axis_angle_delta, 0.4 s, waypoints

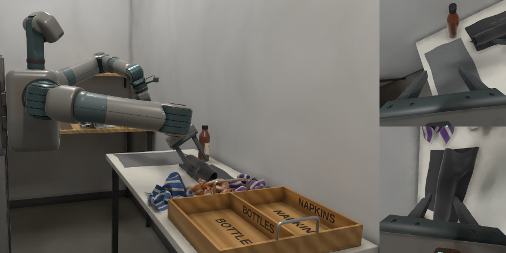R 689 -113 44, 54 -2 -84, -84 2 -54, 70. L 593 184 180, 43 -1 -90, -25 -96 -11, 100. Base. Camera 32 -1506 445, 40 90 -16, 92 -40 4

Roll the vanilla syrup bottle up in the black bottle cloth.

right position: 0.4 0.0 -0.6; rotation: -0.14 -0.98 -0.14 0.2
left position: 0.0 0.0 0.0
base: 0.0 0.0 0.0
